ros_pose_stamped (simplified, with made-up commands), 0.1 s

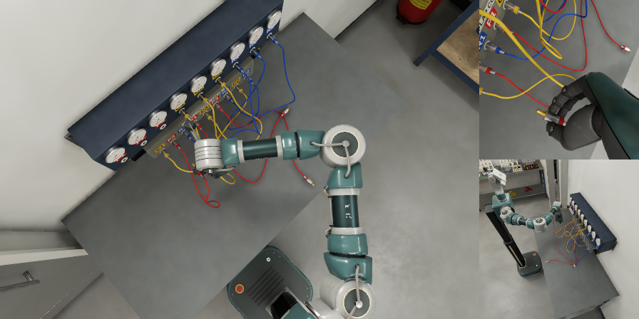R 556 -133 301, 18 60 -78, -13 -77 -62, 10, tips 17 32 123, 24 57 125, 7 58 124, -10 43 56, -22 42 51. Base. Camera 326 -86 1322, 16 -15 -97, -69 -72 0
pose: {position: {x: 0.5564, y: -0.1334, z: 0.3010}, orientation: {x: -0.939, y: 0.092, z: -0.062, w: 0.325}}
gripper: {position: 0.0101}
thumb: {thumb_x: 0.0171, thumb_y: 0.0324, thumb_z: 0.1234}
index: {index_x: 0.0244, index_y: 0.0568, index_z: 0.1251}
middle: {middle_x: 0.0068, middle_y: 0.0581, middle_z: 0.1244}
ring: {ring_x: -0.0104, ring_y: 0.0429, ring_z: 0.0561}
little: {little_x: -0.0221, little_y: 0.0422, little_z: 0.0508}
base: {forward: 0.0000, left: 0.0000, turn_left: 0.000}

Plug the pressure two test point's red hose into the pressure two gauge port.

pose: {position: {x: 0.5888, y: -0.0946, z: 0.3239}, orientation: {x: -0.934, y: 0.046, z: -0.049, w: 0.352}}
gripper: {position: 0.0000}
thumb: {thumb_x: 0.0195, thumb_y: 0.0575, thumb_z: 0.1133}
index: {index_x: 0.0213, index_y: 0.0434, index_z: 0.1197}
middle: {middle_x: 0.0057, middle_y: 0.0468, middle_z: 0.1190}
ring: {ring_x: -0.0107, ring_y: 0.0425, ring_z: 0.0560}
little: {little_x: -0.0217, little_y: 0.0421, little_z: 0.0507}
